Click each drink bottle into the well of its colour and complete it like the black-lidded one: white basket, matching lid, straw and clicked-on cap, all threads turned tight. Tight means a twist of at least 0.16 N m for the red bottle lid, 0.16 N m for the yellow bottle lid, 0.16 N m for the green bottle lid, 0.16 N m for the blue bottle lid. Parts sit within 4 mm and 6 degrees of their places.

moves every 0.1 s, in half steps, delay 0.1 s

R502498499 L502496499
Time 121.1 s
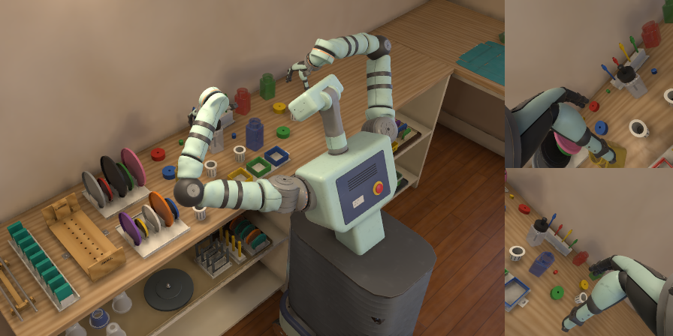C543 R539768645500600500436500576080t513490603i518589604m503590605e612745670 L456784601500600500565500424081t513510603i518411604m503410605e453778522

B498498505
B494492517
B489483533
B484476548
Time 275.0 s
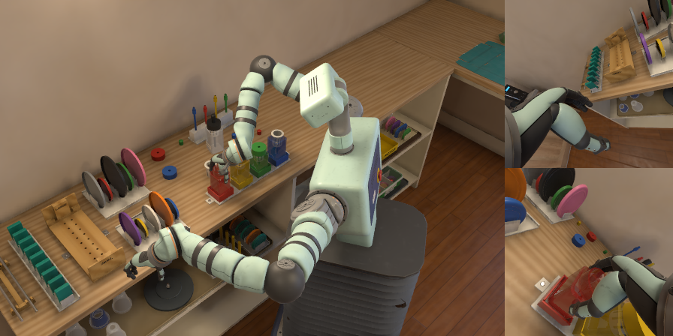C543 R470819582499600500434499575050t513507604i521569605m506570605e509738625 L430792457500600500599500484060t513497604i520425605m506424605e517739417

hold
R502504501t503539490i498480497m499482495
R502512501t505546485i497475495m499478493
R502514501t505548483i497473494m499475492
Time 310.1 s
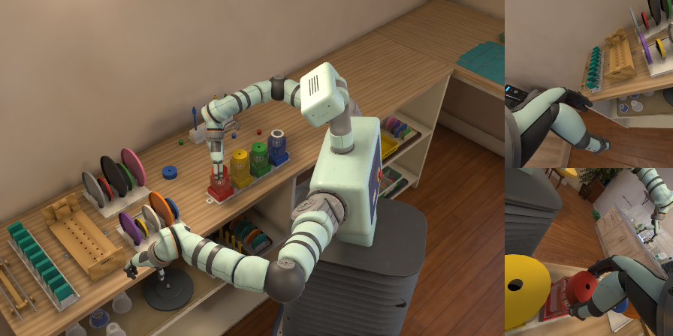C543 R470814582500600500491500400051t512506605i520570606m506570605e526774653 L430792457500600500599500484060t513497604i520425605m506424605e517739417

R503498503500588500500t502520497i499492499m499491498
R502498501500594500500t502520497i499491499m500489498
R504496499498594501500i499490499m500489498
R504498499498596501500
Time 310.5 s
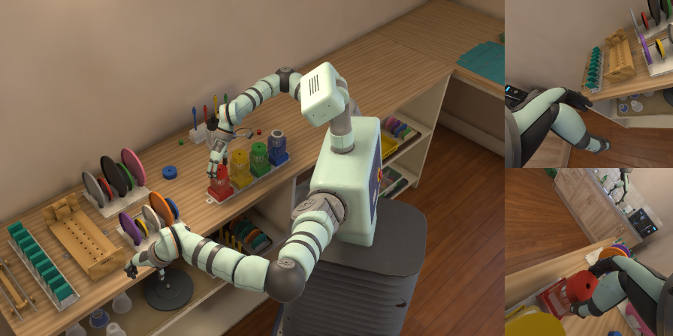C543 R470814582500600501432501427048t512509604i520570605m505569605e530767658 L430792458500600500599500484060t513497604i520425605m506424605e517739417

R502498499498598499500
R502496499499598498500
R501498498500596500500
R501498498502596499500
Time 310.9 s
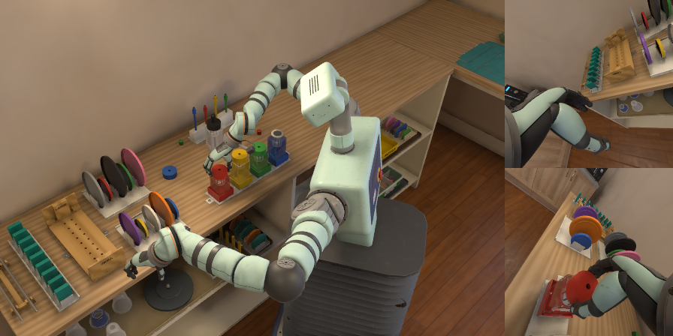C543 R470814582501600499400501491048t512508604i520570605m505569605e523763652 L430792458500600500599500484060t513497604i520425605m506424605e517739417

R502498499502594499500
R502496499502580499500
R502496499502560499500t503516499i500493500m500493499
R500496500502534499500t501505500i500498500m500497500
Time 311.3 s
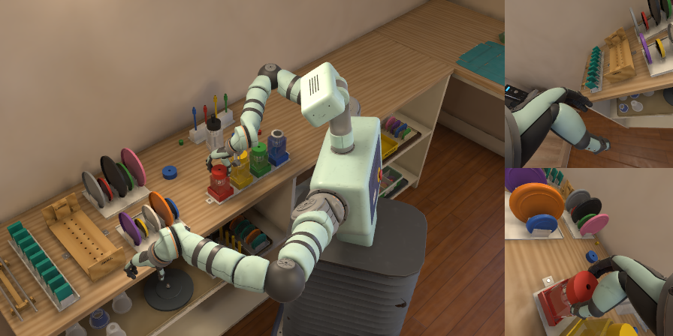C543 R471814582500600499415500552048t511508604i519569605m505569605e513754639 L430792457500600500599500484060t513497604i520425605m506424605e517739417

R500498500502514499500t500499500i500501500m500501500
R502498499502506499500i500502500
Rt501499500i500502500m500502500
R502496501500476500500t501498500i500503500m500502500
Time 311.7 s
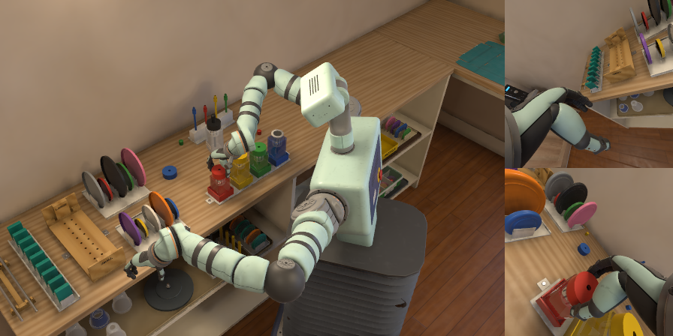C543 R470814582499600500421500562052t510506604i520571605m505571605e511752636 L430792457500600500599500484060t513497604i520425605m506424605e517739417

R502496501500446500500t501495500i500506500m500506500
R503498503500424500500t501495500i500506500m500506500
R503498503500410500500t501496500
R503498503500406500500t501499500
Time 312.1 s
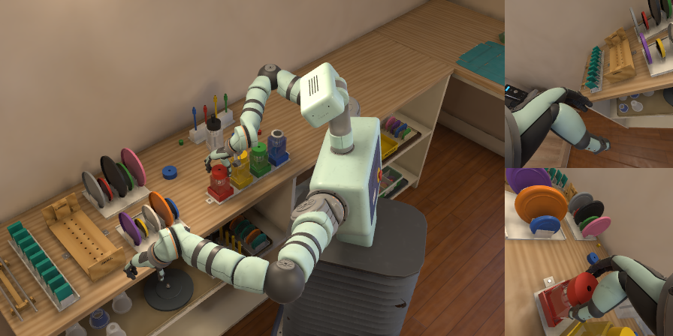C543 R470814582500600500403500522062t511502604i520577605m505576605e520762649 L430792457500600500599500484060t513497604i520425605m506424605e517739417

R502498501499404502500t501500500
R502498499498402501500
R502496501498402501500
R501496502498404501500
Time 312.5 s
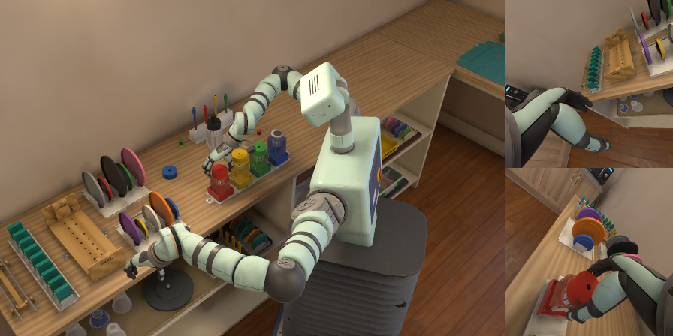C543 R471814582501600501413501451064t512501604i520577605m505577605e530767657 L430792457500600500599500484060t513497604i520425605m506424605e517739417

R501496502498404501500
R501496502498404501500
R500496500499406502500t500503500i500497500m500497500
R502498499499422502500t500505500i500495500m500495500
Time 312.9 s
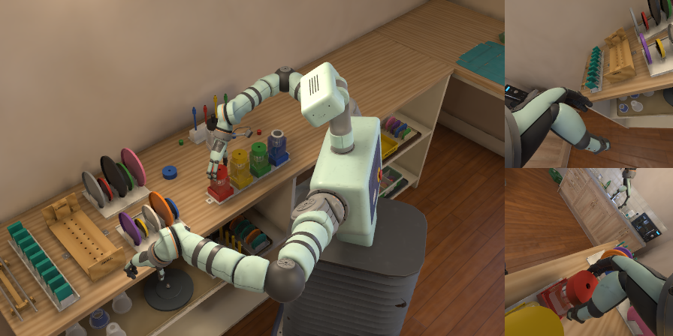C543 R470814582500600500467500406063t512501604i520577605m505577605e527771655 L430792458500600500599500484060t513497604i520425605m506424605e517739417

R504498499500442500500t500505500i500495500
R504496499500468500500t500505500i500495500m500495500
Rt500505500i500495500m500495500
R502498501501498502500t500505500i500495500m500495500
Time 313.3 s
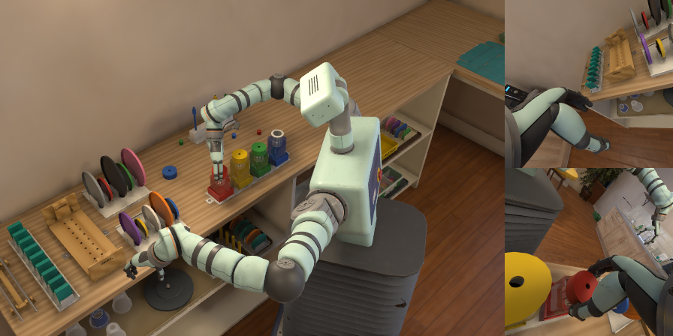C543 R470814582500600499503499400052t512506604i520571605m505571605e523773651 L430792457500600500599500484060t513497604i520425605m506424605e517739417

R502498501501504502500t501500500i501500500m500495500
R502498501500522500500t500504500i500498500m500498500
R503498503501546498500t501512499i500494500m500496499
R503498503502570499500t501520498i499491499m500493498
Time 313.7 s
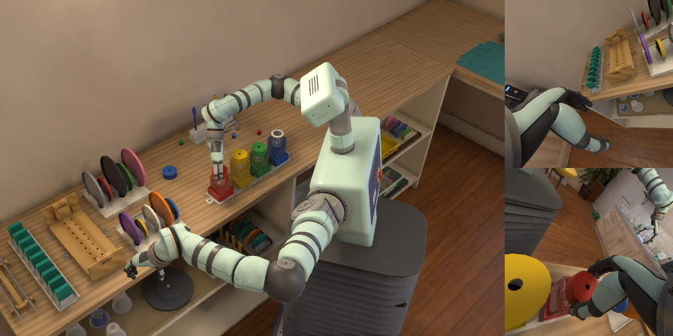C543 R470814582500600500491500400050t512507604i520570605m505569606e525772653 L430792457500600500599500484060t513497604i520425605m506424605e517739417

R503498503500588500500t502520498i499490499m500491498
R504498501498594501500t502521497i499489499m500490498e522476518
R504498499498596501500
R504498499500596500500i499489499
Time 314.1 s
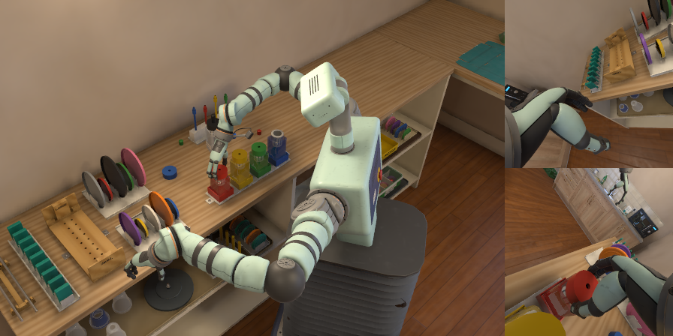C543 R470814582500600500432500427048t511509604i520570605m505569605e530766658 L430792457500600500599500484060t513497604i520425605m506424605e517739417

R502498499500596500500t504520497
R502498499500598500500
R502498499500598500500
R501498498500596500500
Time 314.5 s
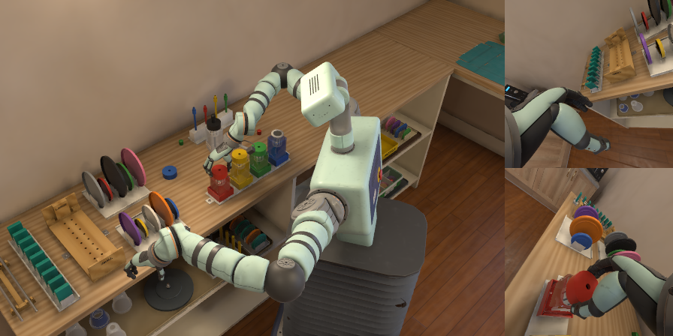C543 R470814582501600499400501491047t511509604i520569605m505569605e523762651 L430792458500600500599500484060t513497604i520425605m506424605e517739417

R501498498502594499500
R501498498502580499500
R501498498502558501500t505521497
R502498499502532501500
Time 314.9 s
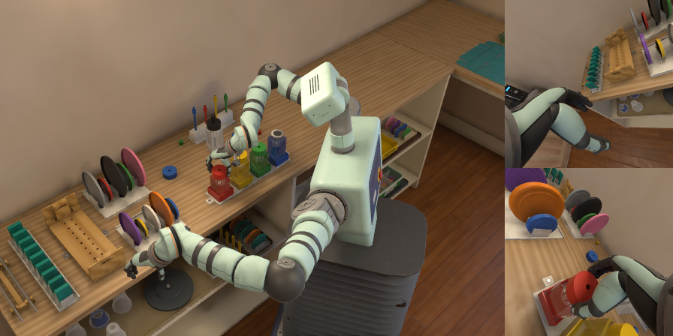C543 R470814582500600499415500552047t510509604i520569605m505569605e513754639 L430792458500600500599500484060t513497604i520425605m506424605e517739417

hold
hold
Rt507521497i498489499
R500496500501500498500t505516499i499492500m500493499
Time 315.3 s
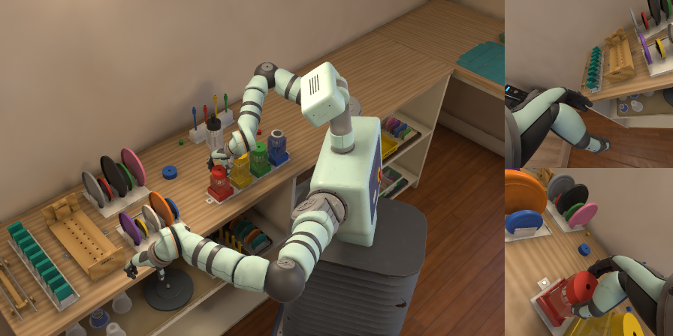C543 R471814582499600499420500560047t511509604i520569605m505568605e512753637 L430792458500600500599500484060t513497604i520425605m506424605e517739417

R500498500501502498500t501505500i500497500m500497500
R499498498500504500500t499500500i501500500m500501500
R501498498500504500500t499499500i500501500m500502500
R502498499502500499500t500499500i500502500m500502500
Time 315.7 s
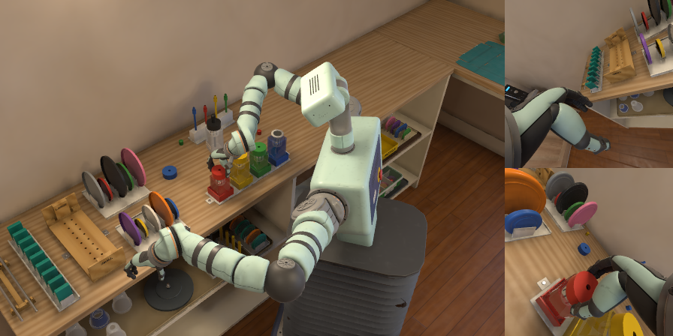C543 R470814582499600499421500561050t510507604i520570605m505570605e512752637 L430792457500600500599500484060t513497604i520425605m506424605e517739417

R502498499502476499500t501498500i500503500m500502500
R502496499500448500500t501495500i500506500m500505500
R503496503500424500500t502494500i500506500m501508500
R504498505500410500500t502496500m501506500
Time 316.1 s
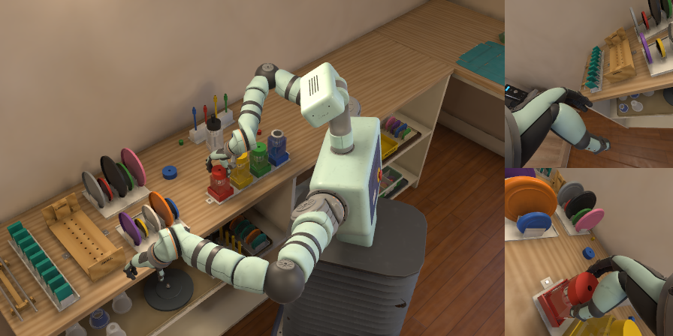C543 R470814581500600500408500539058t510504604i520575605m505574605e517759645 L430792457500600500599500484060t513497604i520425605m506424605e517739417

R503498503498404501500m500503500
R502498501499402502500
R502498501499402502500
R501496502500404500500
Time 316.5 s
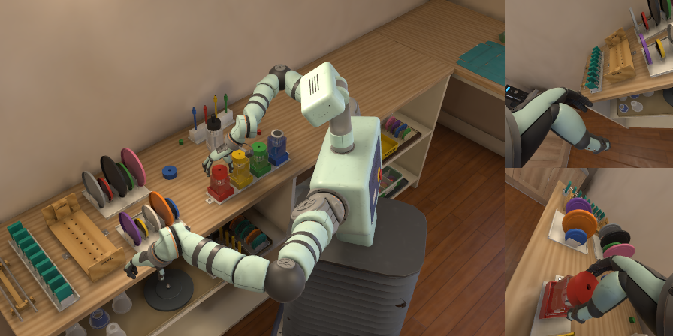C543 R471814582500600500405500468064t512501604i520577605m505578605e528766656 L430792458500600500599500484060t513497604i520425605m506424605e517739417

R501496502500404500500
R500496500498404501500
R500498500498404501500
R502498499498406501500t500503500i500498500m500497500
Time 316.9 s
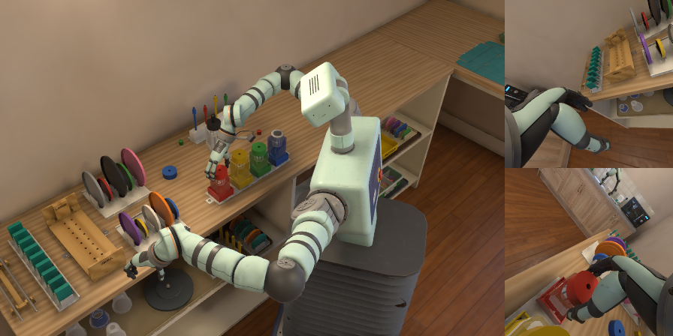C543 R470814582501600501450501413064t512501604i520577605m505578605e528769656 L430792457500600500599500484060t513497604i520425605m506424605e517739417

R502496499499420502500t500505500i500495500m500495500
R502496501499440502500t500505500
R504496501500468500500t500505500i500495500m500495500
R504496501500490500500t500505500i500495500m500495500
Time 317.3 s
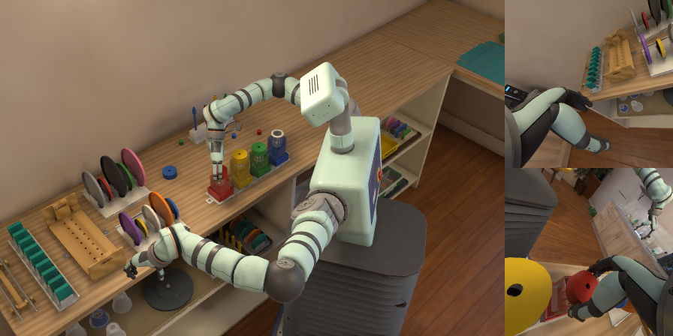C543 R470814582500600499501499400055t512505604i520573605m505574605e523773651 L430792457500600500599500484060t513497604i520425605m506424605e517739417

Rt500505500i500495500m500495500
R502498501500504500500t501500500i499500500m500495500
R502498501500522500500t501504500i500498500m500499500
R502498501502546499500t501512500i499495500m500496499
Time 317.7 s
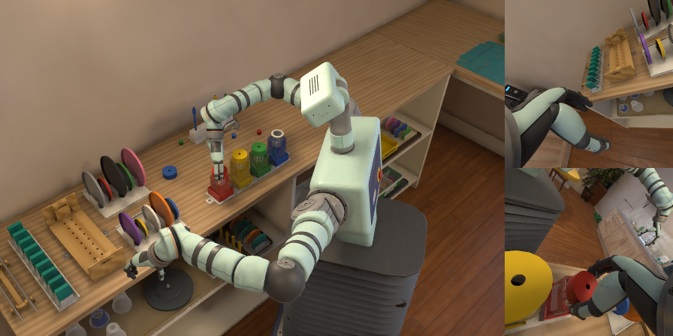C543 R470814582500600499500499400051t512507604i520571605m505570605e524772652 L430792457500600500599500484060t513497604i520425605m506424605e517739417

R502498501502570499500t501519498i499491499m500493498
R502498501500588500500t501520497i499490499m500491498
R502498501498594501500t502520497i499489499m500490498
R502498501498596501500t502520497e509480508
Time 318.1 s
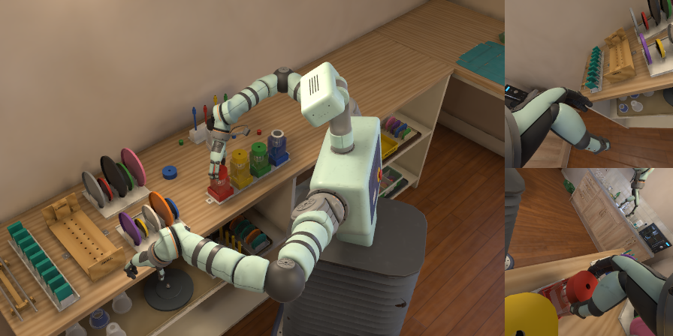C543 R470814582500600501447501415048t512509604i520570605m505569605e530766657 L430792458500600500599500484060t513497604i520425605m506424605e517739417

R504498499500598500500
R502498499500598500500
R502498499500596500500
R502498499500596500500
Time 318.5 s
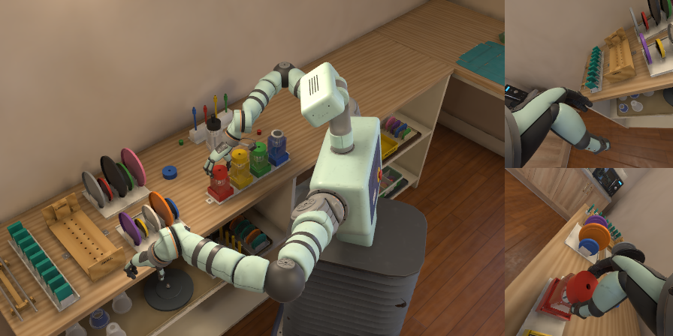C543 R470814582501600500404501473048t511509604i520569605m505569605e525763654 L430792458500600500599500484060t513497604i520425605m506424605e517739417

R502498499500598500500
R502498499502596499500
R500498500502578499500
R500498500502558499500t503515498i500492499m500493499
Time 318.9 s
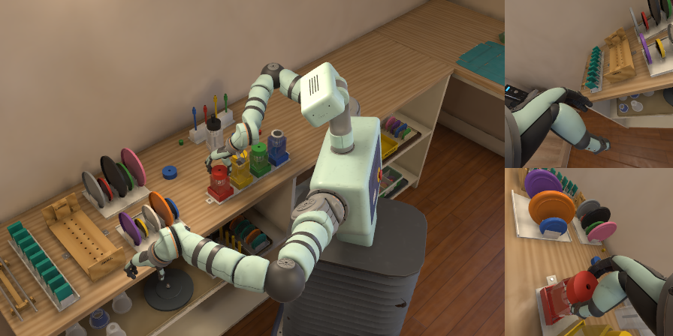C543 R471814582500600499409500542048t511509604i520569605m505569605e514755641 L430792457500600500599500484060t513497604i520425605m506424605e517739417

R502498499502536499500t501506500i500498500m500498500
R502498499502516499500t501500500i500501500m500501500
R500498500502506499500t501499500i500502500m500501500
R501498502502500499500t501499500i500502500m500502500
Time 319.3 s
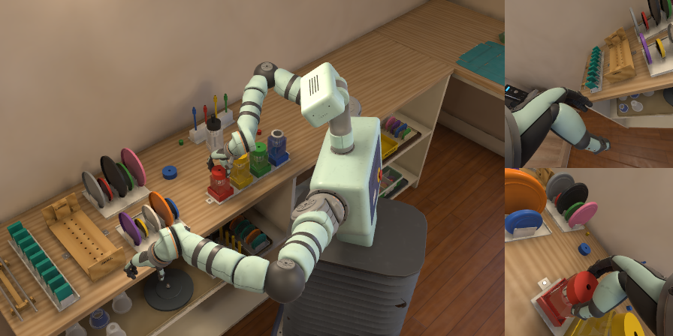C543 R470814582499600499421500561051t510507604i520570605m505570605e511752636 L430792457500600500599500484060t513497604i520425605m506424605e517739417

R502498501500476500500t501498500i500503500m500502500
R502498499500448500500t502495500i500506500m500506500
R502498501500426500500t502494500i500506500m500506500
R503498503500410500500t502496500
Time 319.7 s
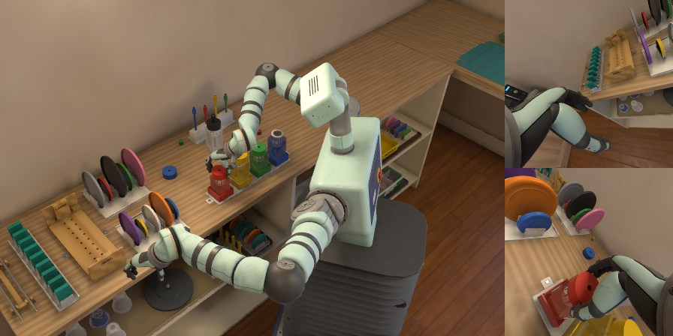C543 R470814581500600500408500539058t511503604i520575605m505574605e517758645 L430792457500600500599500484060t513497604i520425605m506424605e517739417

R503496503500404500500
R502496501500404500500
R502496501499402502500
R502498501498402501500
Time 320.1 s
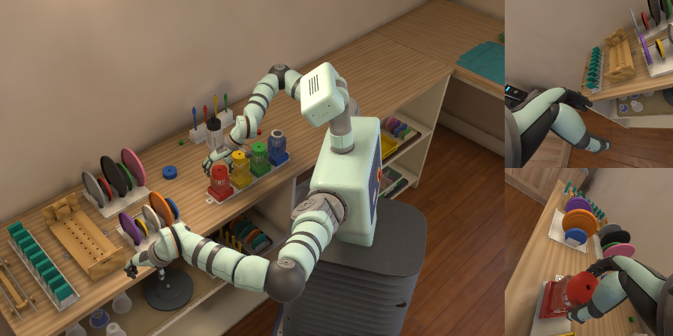C543 R471814582501600501405501469064t512501604i520578605m505577605e528765656 L430792458500600500599500484060t513497604i520425605m506424605e517739417

R501498502498404501500
R501496502498404501500
R501496502498404501500
R500496500498406501500t500504500i500497500m500497500
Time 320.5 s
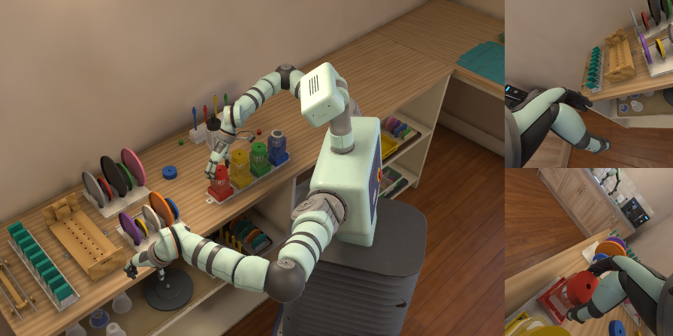C543 R470814582500600500451501413064t512501604i520578605m505577605e529769656 L430792457500600500599500484060t513497604i520425605m506424605e517739417

R502496499499422502500t500507500i500495500m500495500
R504498499501442502500i500495500
R504498501500468500500t500506500i500495500m500495500
R502496501500488500500t500505500i500495500m501495500
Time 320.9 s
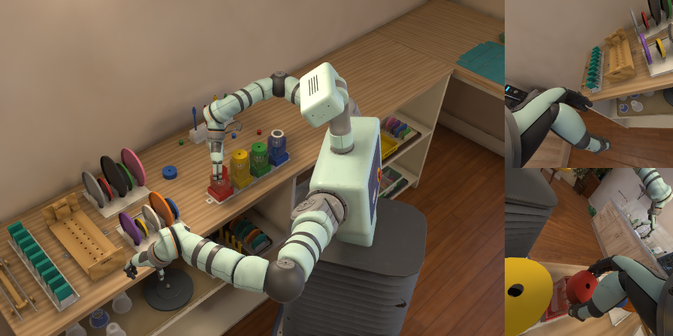C543 R470814582500600499501499400054t512506604i520573605m505573605e523772652 L430792457500600500599500484060t513497604i520425605m506424605e517739417

Rt500500501i500495500m501495500
R502498501500504500500t500503500i500499500m500499500
R502498501500524500500t500511500i499496500m500496500
R502498501500546500500t501520498i499493500m500493499
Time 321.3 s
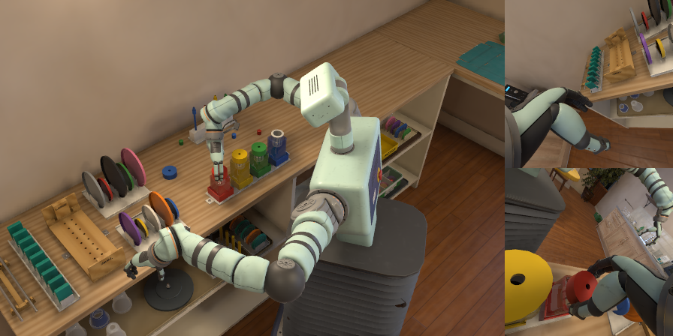C543 R470814582500600499500499400051t513507605i520571605m505570605e524772652 L430792457500600500599500484060t513497604i520425605m506424605e517739417

R503498503500570500500t502521497i499491499m500492498
R502498501500588500500t502521497i499490499m500491498
R502498499500594500500i499489499
R504498499500596500500
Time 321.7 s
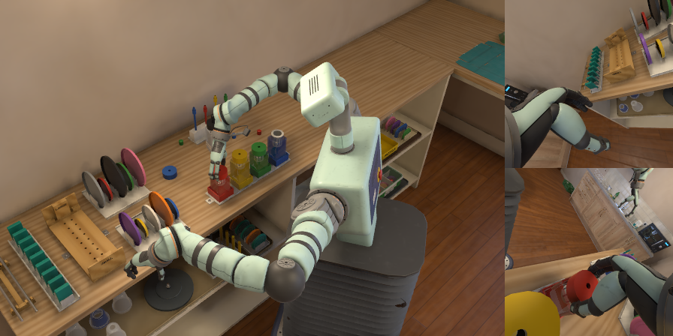C543 R470815582500600500446500416048t512509605i521570605m505570605e530765657 L430792458500600500599500484060t513497604i520425605m506424605e517739417

R504496499498596501500
R502498499498596501500
R502498499500596500500
R502496499500598500500
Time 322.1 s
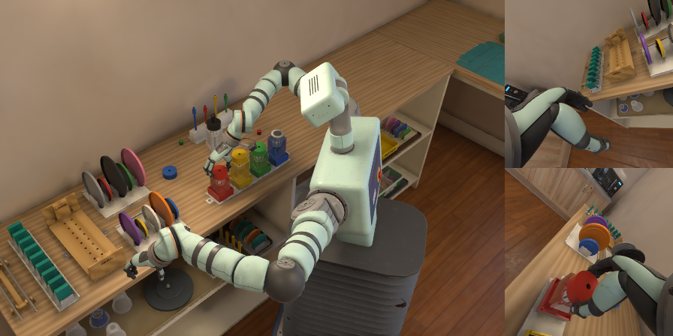C543 R471815582500600499404500473048t511509605i521570605m506570605e525761654 L430792458500600500599500484060t513497604i520425605m506424605e517739417

R500498500500598500500t506520497
R500498500502596499500
R501496502502580499500t511520497m498490498
R500496500502560499500t516520497
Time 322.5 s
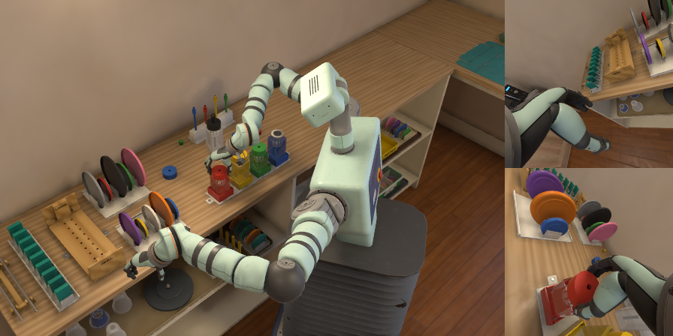C543 R470815582500600499409500541046t502511603i522569605m507570605e514754641 L430792457500600500599500484060t513497604i520425605m506424605e517739417

R502496499502536499500t521520497i497491499
hold
hold
Rt521518498i496490499
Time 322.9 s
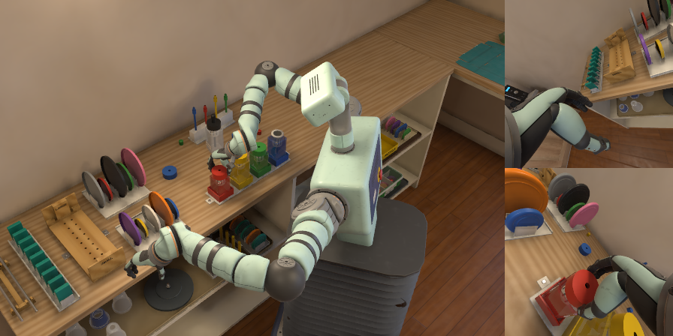C543 R471815583499600499419500558043t501512603i522569605m505568605e512752638 L430792458500600500599500484060t513497604i520425605m506424605e517739417

Rt515514499i497492499m500494499
Rt506505501i499497500m500498500
R498496494501500498500t500499500i501500500m500501500
R498496494501502498500t501499500i501502500m500501500
R501496496500504500500t502499500i501502500m500502500
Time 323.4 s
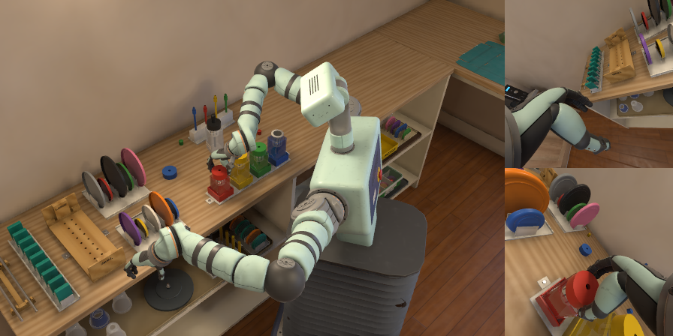C543 R470815582500600500419500558047t498510602i521570605m504569605e512751637 L430792458500600500599500484060t513497604i520425605m506424605e517739417

R501496498500504500500t503498500i500503500m500502500
R502494501t505494501i500505500m500505500
R502486501t510487501i499510500m501512500
R501474504t513503502i498496500m501498500
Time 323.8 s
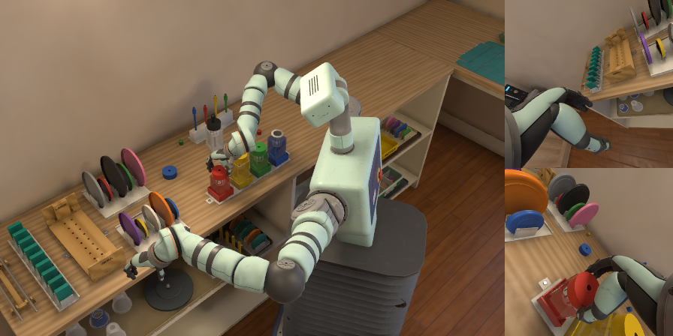C543 R470814582500600499420500560059t503504603i522576605m505575605e512750637 L430792457500600500599500484060t513497604i520425605m506424605e517739417

R501458510t510510501i498488500m501488500
R500448521500504500500i499489500m500488500
R494450548500510500500t501510500i500494500m500490500
R487458575500512500500i500497499m500497499
